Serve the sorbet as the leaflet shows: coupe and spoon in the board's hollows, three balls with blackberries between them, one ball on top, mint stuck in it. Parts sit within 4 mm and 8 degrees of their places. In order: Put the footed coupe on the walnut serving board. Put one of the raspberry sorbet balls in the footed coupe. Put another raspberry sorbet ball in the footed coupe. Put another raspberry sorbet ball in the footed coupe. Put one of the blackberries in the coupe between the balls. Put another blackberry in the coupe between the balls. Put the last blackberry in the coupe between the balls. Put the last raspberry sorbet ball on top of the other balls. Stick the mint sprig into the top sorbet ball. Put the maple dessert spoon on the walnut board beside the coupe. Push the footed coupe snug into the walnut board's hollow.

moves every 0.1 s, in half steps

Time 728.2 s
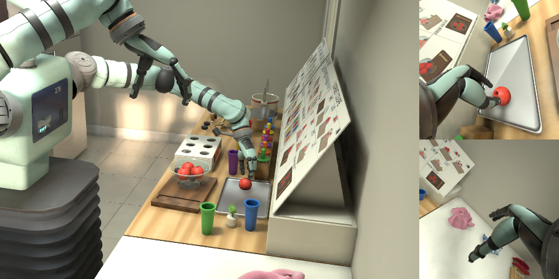C521 R480557455500600500598500481081t513490603i518589604m503590605e400547423 L535660589500600500451500587017t512481605i513440605m505463562e463596642

L496512503t500513500i499487500
L496512501i500492500
L498512500
L498512500
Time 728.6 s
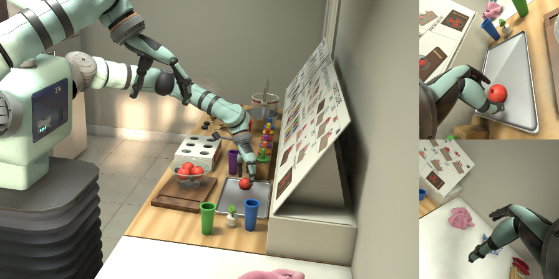C521 R480557455500600500598500482081t513490603i518589604m503590605e400547423 L535663589500600500451500587036t512494605i513428606m505463562e463599641

L498512500
L498512500
L498512500
L496506501
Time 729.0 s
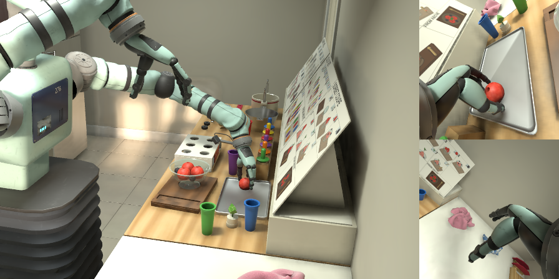C521 R480557455500600500598500482081t513490603i518589604m503590605e400547423 L535667589500600500451500587036t512494605i513428606m505463562e463601640

L496500501500500498500
hold
L498496500
Lt500497500i500502500
Lt500495500i500504500
Li500504500
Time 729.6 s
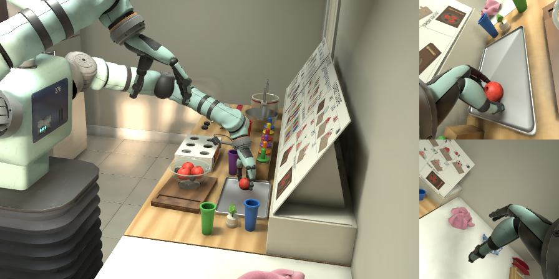C521 R480557455500600500598500482081t513490603i518589604m503590605e400547423 L535667589500600500451500587032t513491605i513430606m505463562e463601641

Lt500496500i500504500
Lt500496500i500505500
Lt500496500i500505500
Lt500496500i500505500
Lt500496500i500501500
Lt500497499i500504499
Lt501493499i501508499m500500498
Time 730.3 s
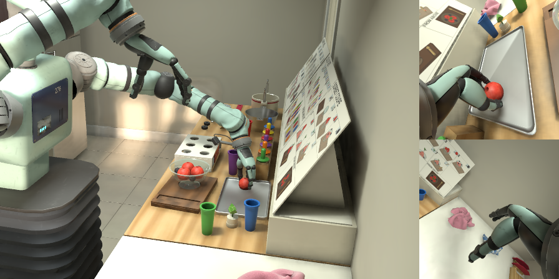C521 R480557455500600500598500482081t513490603i518589604m503590605e400547423 L535667589500600500451500587025t513486604i513436605m505463562e463601641

Lt501490498i501512498m500500497
L498494500
L498490498t501488498i501511498m500500497
L498474498i501511498
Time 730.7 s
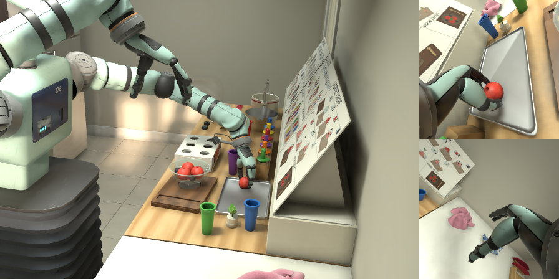C521 R480557455500600500598500482081t513490603i518589604m503590605e400547423 L535666589500600500451500587023t513485604i513437605m505463559e463601641

L494454501t500489499m500500497
L474440500500504500500
L449434497500508500500e483450541
L429434496500512500500m500500498
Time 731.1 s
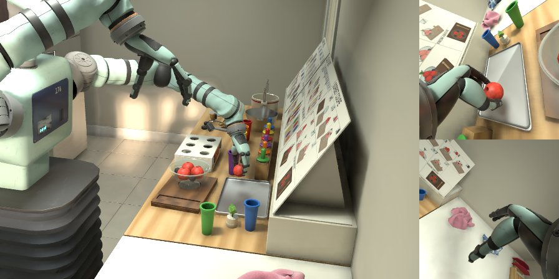C521 R480557455500600501598500482081t513490603i518589604m503590605e400547423 L528654589501600500454500589022t513485605i513437605m505463556e460592647

L413440496500514502500
L404444495498516502500
L402448493498516502500m500500498
L402452493500516502500
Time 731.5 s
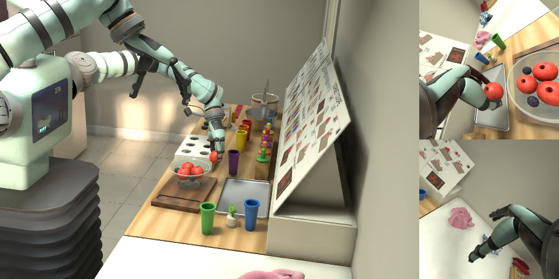C521 R480557455500600501598500482081t513490603i518589604m503590605e400547423 L507642587502600500464500593022t513485605i513437605m505463554e451582658

L404456493501516504500
L410472494499516504500
L421490495498514502500
L453516496
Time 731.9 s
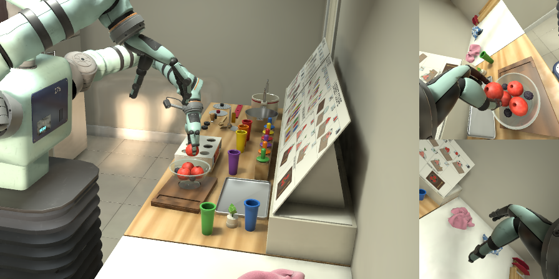C521 R480557455500600501598500482081t513490603i518589604m503590605e401547423 L490638586501600500474500597022t513485605i513437605m505463553e443576665

L484534498
L496524499500502502500
L498508500
hold
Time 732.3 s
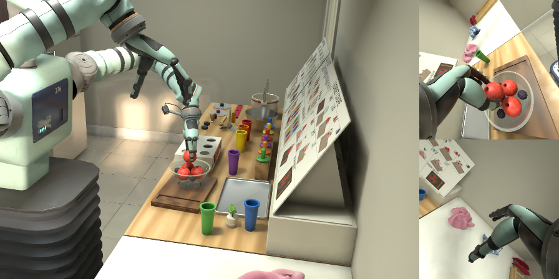C521 R480557455500600500598500482081t513490603i518589604m503590605e401547423 L489643586500600500475500597022t513485605i513437605m505463553e443579665

hold
hold
hold
L500506500
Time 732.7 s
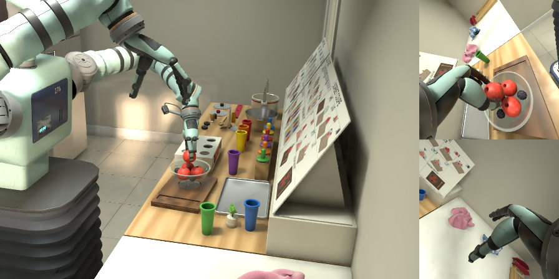C521 R480557455500600500598500482081t513490603i518589604m503590605e401547423 L489643586500600500475500597022t513485605i513437605m505463553e443579665

L500516500e507502495
L498520500e507504495
L498516500
L496508499
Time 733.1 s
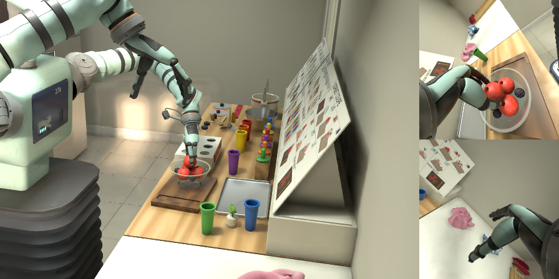C521 R480557455500600500598500482081t513490603i518589604m503590605e401547423 L490648586500600500475500597022t513485605i513437605m505463553e444580664

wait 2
L498496500
Lt501492499i501508499m500499499
Lt500497500i500503500m500500499
Lt500501500i500499500m500501500
Lt500501500i500499500m500501501
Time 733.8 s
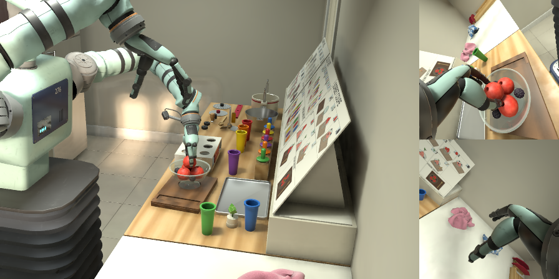C521 R480557455500600500598500482081t513490603i518589604m503590605e401547423 L489648586500600500475500597024t513486605i513436606m505463553e444580664

Lt500502500i500498500
Lt500502500i500498500
Lt500506500i500495500m500500501
Li500494500m500500505
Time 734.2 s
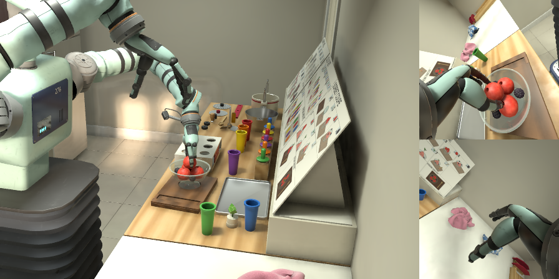C521 R480557455500600500598500482081t513490603i518589604m503590605e401547423 L489648586500600500475500597030t512490605i513432606m505464554e444580664

hold
Li500498500m500500505
Lm500500504
L498496500m500500504
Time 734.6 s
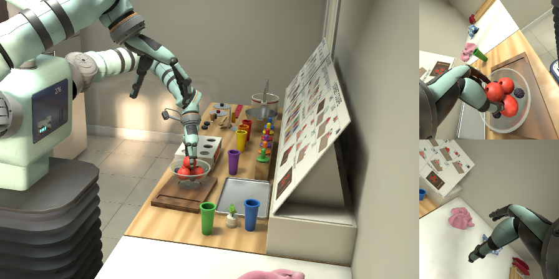C521 R480557455500600500598500482081t513490603i518589604m503590605e401547423 L489648586500600500475500597034t512493605i513429606m505464560e444580664

L498490500
L498474500
L500460498
L506448483504500497500
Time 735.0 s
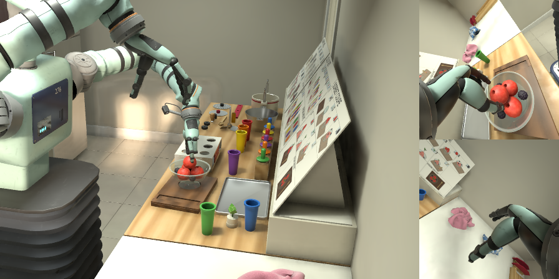C521 R480557455500600500598500482081t513490603i518589604m503590605e401547423 L490642585500600501475499597034t512493605i513429606m505464562e444578664

L514446466509500495500
L528466438517500492500
L539492416523500491500
L542508408527500488500
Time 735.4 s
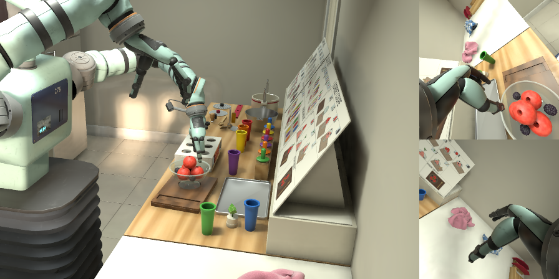C521 R480557455500600500598500481081t513490603i518589604m503590605e401547423 L497637571506599515475487596034t512493605i513429606m505464562e455577654

L542518408526502486500
L540520410526504486500
L538520410526504486500
L538520410524504487500
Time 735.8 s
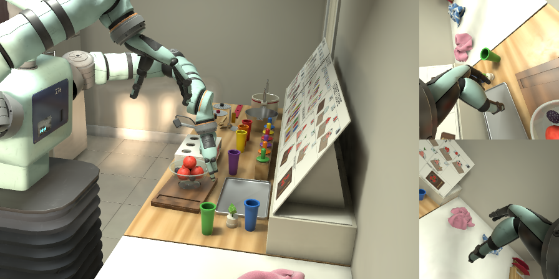C521 R480557454500600500598500481081t513490603i518589604m503590605e401547423 L507642552515593534475470592034t512493605i513429606m505464562e471579630

L540522410524504487500
L540522410525506489500
L539524414525508489500
L536526420523508489500
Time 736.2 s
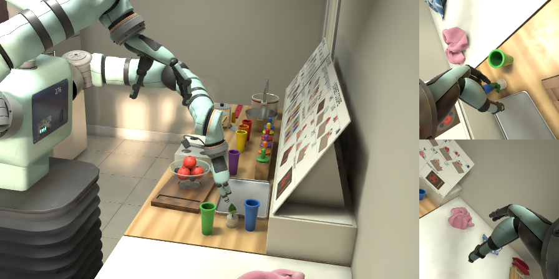C521 R480557454500600500598500481081t513490603i518589604m503590605e401547423 L517647533523583550477454586034t512493605i513429606m505464562e476582601

L531526433519506489500
L518528457511504492500
L507532479505504495500
L501522496
